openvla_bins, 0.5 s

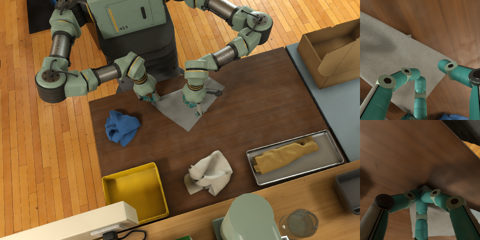R -116 -93 1284, 24 45 86, 91 -42 -3, 1, tips 0 -7 145, 5 7 145, -6 7 145. L 56 -59 1216, 0 46 89, 34 84 -43, 21, tips 0 39 147, 7 -4 147, -7 -4 147. Base. Camera 1953, -7 -41 -91

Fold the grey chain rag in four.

128 128 128 128 128 128 0 128 128 128 128 128 128 128 128 128 113 154 134 137 152 154 37 128 128 128 128 128 128 128 128 128 128 128 128
